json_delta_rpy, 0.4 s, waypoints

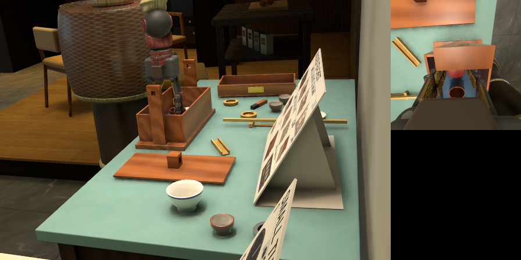R 405 -328 868, 0 0 -100, -99 -13 0, 57. Base. Camera 1074 -1478 1313, -42 84 -35, 90 42 -9

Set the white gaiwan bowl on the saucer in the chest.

{"arm": {"position": {"x": -0.8, "y": 1.8, "z": 160.1}, "grip": 0.46}, "base": {"forward": 0.0, "left": -1.7, "turn_left": 0.0}}
